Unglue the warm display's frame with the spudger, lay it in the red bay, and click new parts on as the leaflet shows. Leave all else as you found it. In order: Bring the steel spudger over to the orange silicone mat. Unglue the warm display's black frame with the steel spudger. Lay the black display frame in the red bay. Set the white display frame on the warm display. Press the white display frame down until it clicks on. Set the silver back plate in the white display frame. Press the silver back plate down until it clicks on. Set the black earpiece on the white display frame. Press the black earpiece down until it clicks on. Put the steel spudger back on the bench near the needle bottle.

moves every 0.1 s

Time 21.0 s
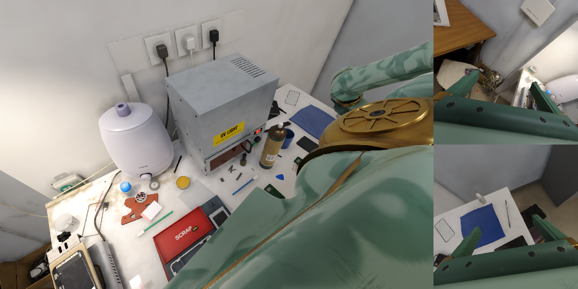C551 R623617381559577527541500409110e605523318 L384603184438541567557464574110e401510141 E454551

hold
hold
hold
hold
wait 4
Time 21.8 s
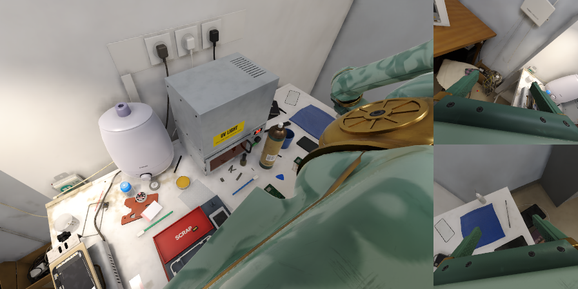C551 R623617381559577527541500409110e605523318 L384603184438541567557464574110e401510141 E454551

hold
hold
hold
hold
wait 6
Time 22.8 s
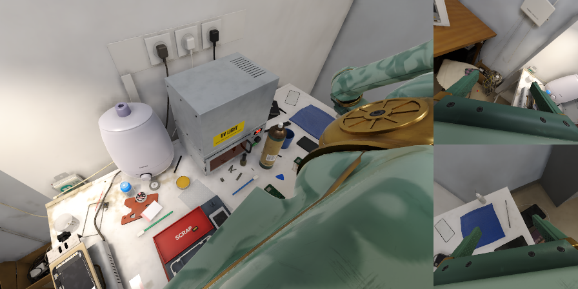C551 R623617381559577527541500409110e605523318 L384603184438541567557464574110e401510141 E454551

hold
hold
hold
hold
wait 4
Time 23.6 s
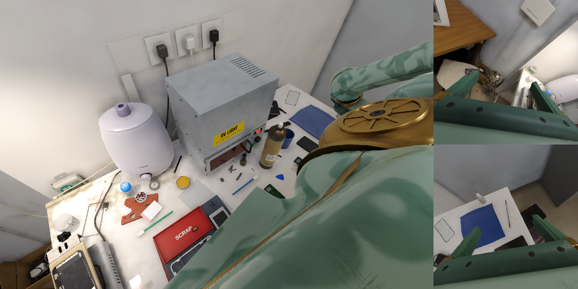C551 R623617381559577527541500409110e605523318 L384603184438541567557464574110e401510141 E454551

hold
hold
hold
hold
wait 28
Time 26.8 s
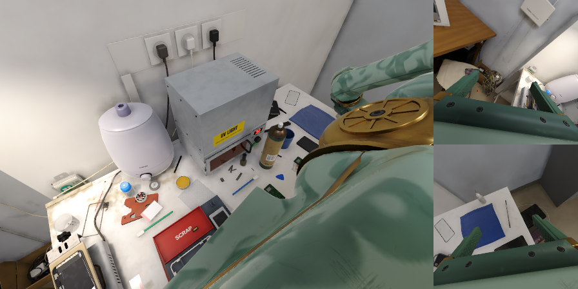C551 R623617381559577527541500409110e605523318 L384603184438541567557464574110e401510141 E454551

R505508502500500500481
R512518505500500500460
R519530510500500500460
R523537512500500500460
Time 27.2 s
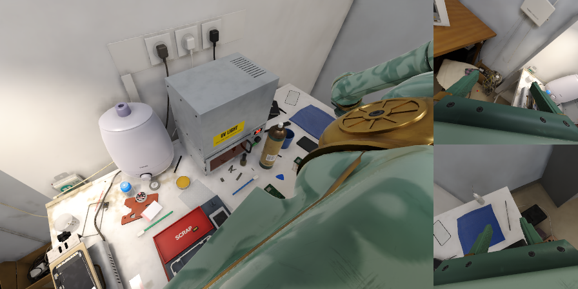C551 R627624383559577526541500409059e603527322 L384603184438540567557464574110e401510141 E454551

R521538510500500500465
R518535508
R513530506
R509527504
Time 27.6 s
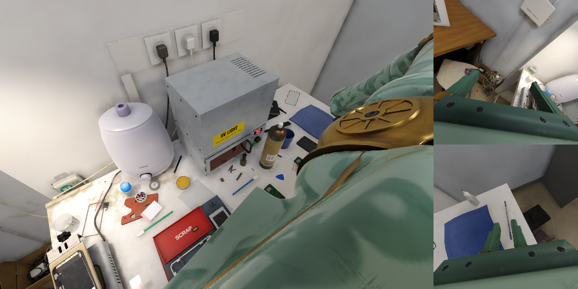C551 R635639387559577526541500409024e597538330 L384603184438541567557464574110e401510141 E454551

R507526503
R506526503500500501500
R505527502
R505527501500500500500
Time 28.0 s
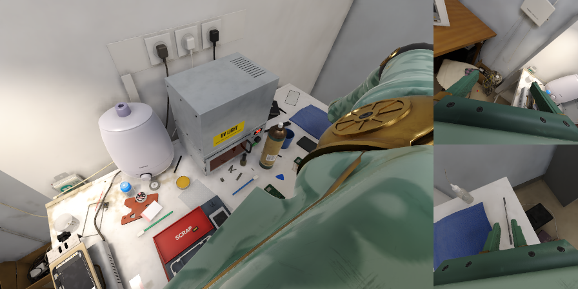C551 R637650388558577526541500409024e591548335 L384603184438541567557464574110e401510141 E454551

R504524502
R504519502
R502511501
hold
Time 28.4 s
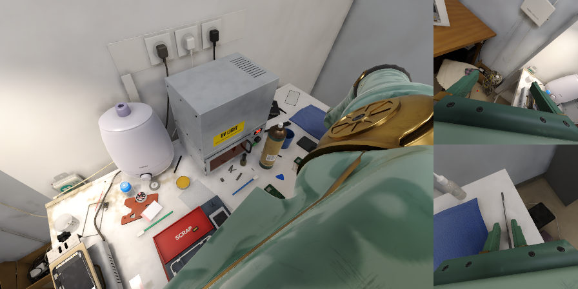C551 R639658389558577526541500409024e586558336 L384603184438541567557464574110e401510141 E454551

hold
hold
hold
hold
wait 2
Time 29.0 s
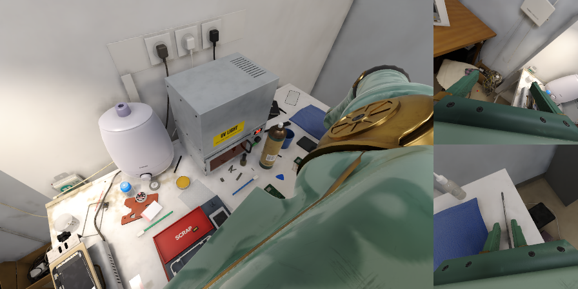C551 R639658389558577526541500409024e586558336 L384603184438540567557464574110e401510141 E454551

hold
hold
hold
hold
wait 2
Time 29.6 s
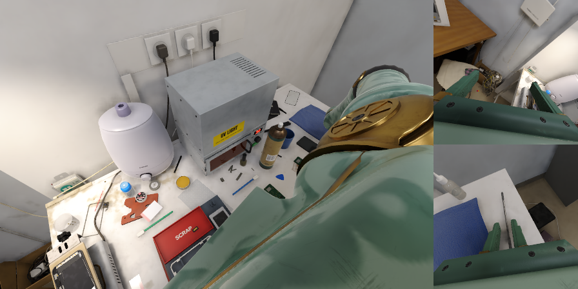C551 R639658389558577526541500409024e586558336 L384603184438541567557464574110e401510141 E454551

hold
R500500500
R500502500
R500505500
R500506500
R500505500
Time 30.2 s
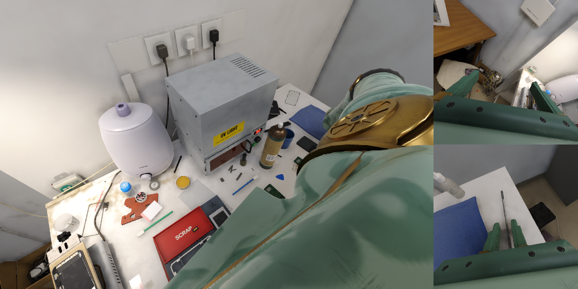C551 R639660389558577526541500409024e585560336 L384603184438541567557464574110e401510141 E454551

R501504500
R501503500
R500503500
R500503500
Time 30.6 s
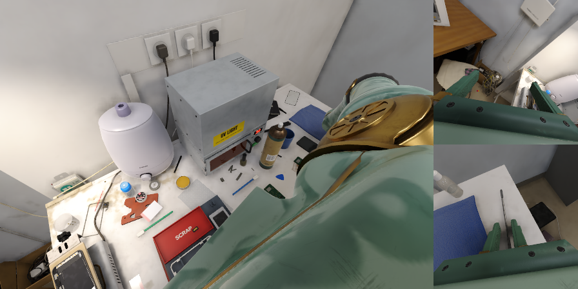C551 R639662389558577526541500409024e584562336 L384603184438541567557464574110e401510141 E454551

R500503500
R500500500
hold
hold
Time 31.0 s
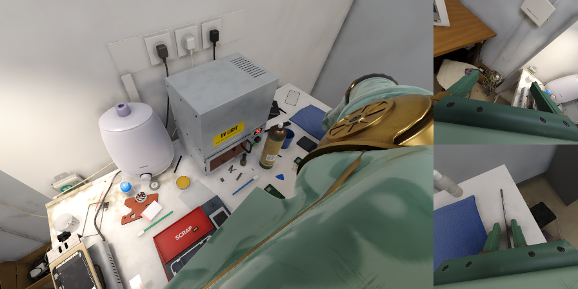C551 R639662389558577526541500409024e584562336 L384603184438540567557464574110e401510141 E454551

hold
hold
hold
R500500500500500500476
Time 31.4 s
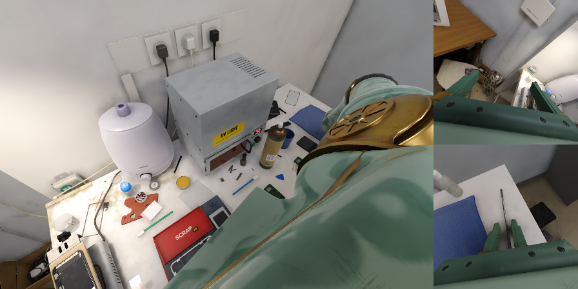C551 R639662389558577526541500409024e584563336 L384603184438540567557464574110e401510141 E454551

hold
hold
hold
hold
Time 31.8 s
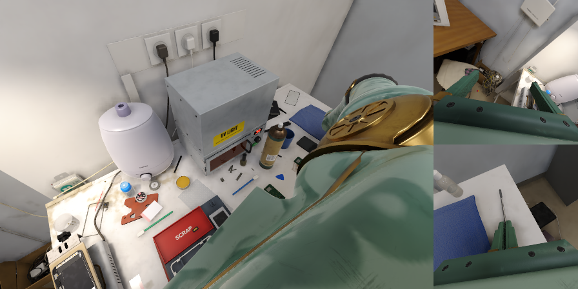C551 R639662389558577526541500409003e584563336 L384603184438541567557464574110e401510141 E454551

hold
hold
R500491500
R500480500
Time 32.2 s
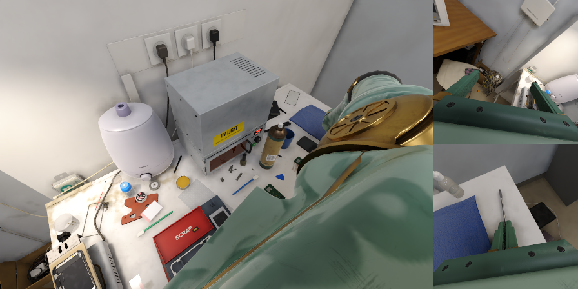C551 R639659389558577526541500409003e584561336 L384603184438541567557465574110e401510141 E454551

R499467499
R497459496
R493454491
R488454486
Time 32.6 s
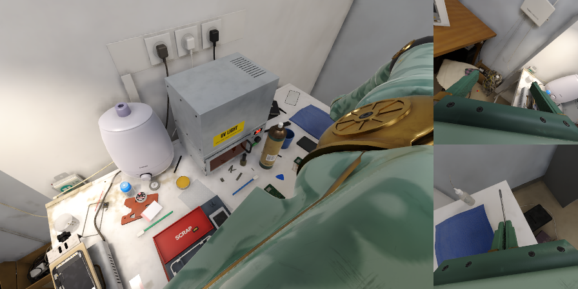C551 R637645387558577526541500409003e594543333 L384603184438540567557465574110e401510141 E454551

R485457484
R485461483
R489470486
R493480491
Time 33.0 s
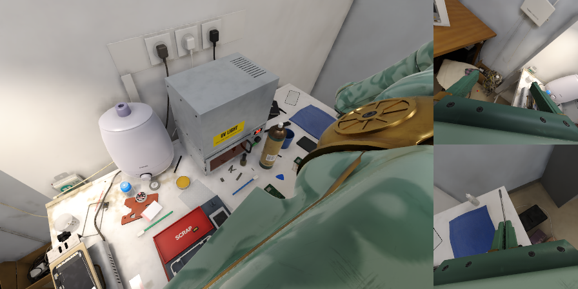C551 R631628381558577527541500409003e602528324 L384603184438540567557464574110e401510141 E454551

R496490495
hold
hold
hold
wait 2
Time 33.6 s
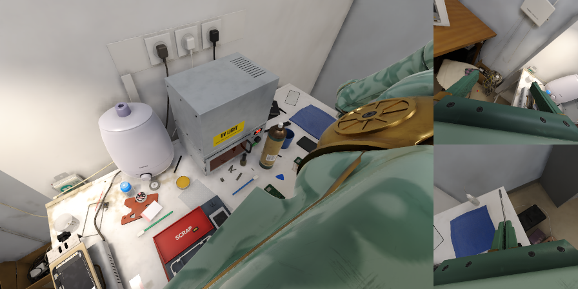C551 R631626380558577526541500409003e603526322 L384603184438541567557464574110e401510141 E454551

hold
hold
B499501500
B498505501
B496511503
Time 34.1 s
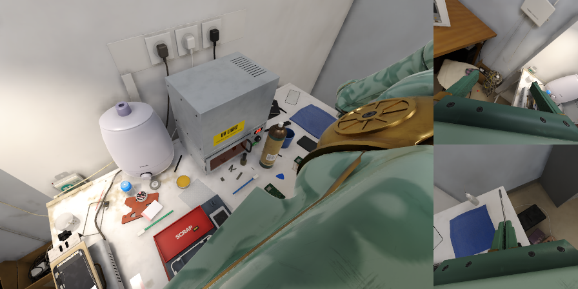C551 R631627380558577526541500409003e603526322 L384602184438541567557465574110e401510141 E454551

B493517504
B490523505
B488528506
B486532508
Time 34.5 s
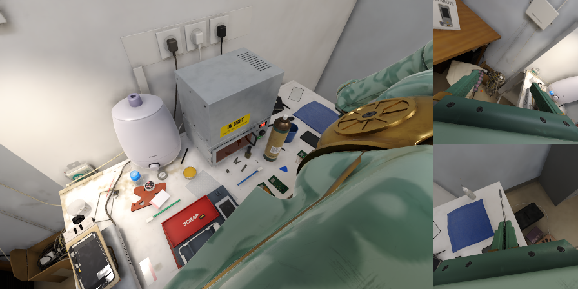C551 R631626380558577526541500409003e603526324 L384603184438541567557465574110e401510143 E454551

B484536509
B482540509
B481543509
B481545510
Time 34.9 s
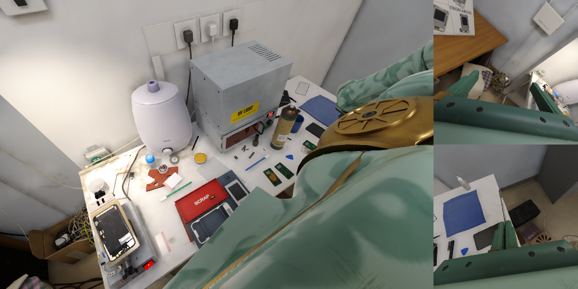C551 R631626380558577526541500409003e604526324 L384603184438540567557465574110e402510144 E454551

B480546511
B480546511
B480546510
B480545510
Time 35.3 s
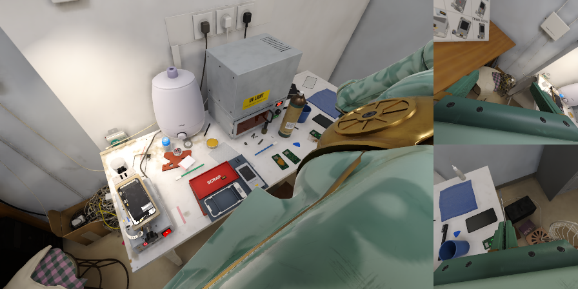C551 R631626380558577526541500409003e604526325 L384603184438541567557464574110e402510144 E454551

B481542510
B483539509
B485536508
B486532507
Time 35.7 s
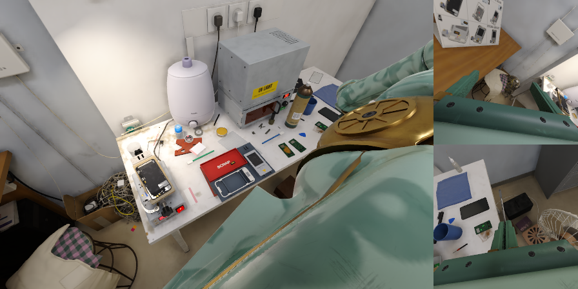C551 R631626380558577526541500409003e604526324 L384603184438540567557464574110e402510143 E454551

B488527507
B490522505
B493516504
B496510502
